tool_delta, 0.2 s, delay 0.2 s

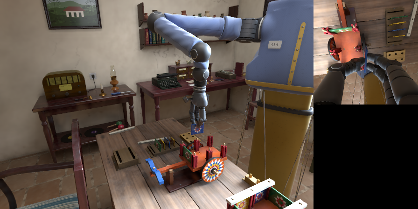R 195 432 869, -1 100 3, -22 -3 97, 0, tips 0 -12 176, 15 11 178, -15 11 178. Base. Camera 676, -1 34 94, 100 4 0

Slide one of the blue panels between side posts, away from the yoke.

R473481496500500480499t500511495i500492497m500491497 B500500500
